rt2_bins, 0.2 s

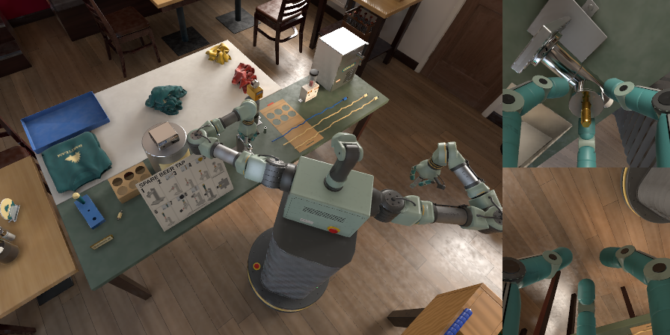R 318 -408 266, 0 0 -100, 0 100 0, 31, tips 0 -24 147, 20 12 147, -20 12 146. L 361 421 180, 0 0 -100, 63 -78 0, 38, tips 0 27 146, 24 -13 147, -24 -13 147. Base. Camera -533 151 1385, 52 14 -85, 30 -95 3

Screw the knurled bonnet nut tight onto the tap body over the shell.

0 128 128 128 128 128 128 200 128 128 128 128 128 128 128 128 128 129 128 128 128 128 214 185 128 128 128 128 128 128 128 128 128 128 128 128
